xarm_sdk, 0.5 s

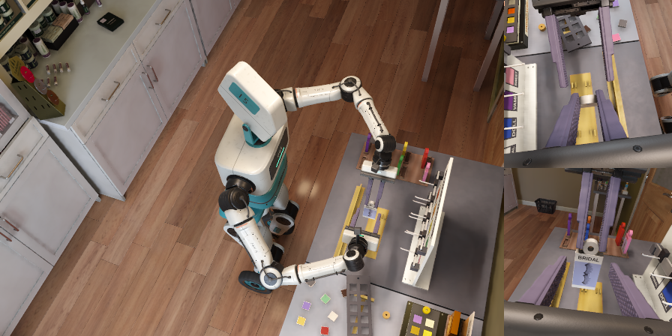R 519 -60 215, 1 93 -37, 100 -1 0, 70. L 521 -15 234, -1 -50 -86, -100 1 1, 27. Base. Camera 590 -928 1897, -29 47 -83, 93 35 -13
right.set_servo_cartesian([519.0, -59.5, 214.9, -179.9, -68.3, 89.1])
right.set_gripper_position(468)
left.set_servo_cartesian([520.7, -14.8, 233.9, 179.7, -30.2, -90.3])
left.set_gripper_position(178)
base.move(0.0, 0.0, 0.0)

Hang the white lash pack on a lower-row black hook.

right.set_servo_cartesian([519.6, -25.2, 198.6, -179.8, -66.2, 89.1])
left.set_servo_cartesian([520.8, -14.5, 233.6, 179.6, -30.2, -90.3])
left.set_gripper_position(162)
base.move(0.1, 0.0, 0.0)
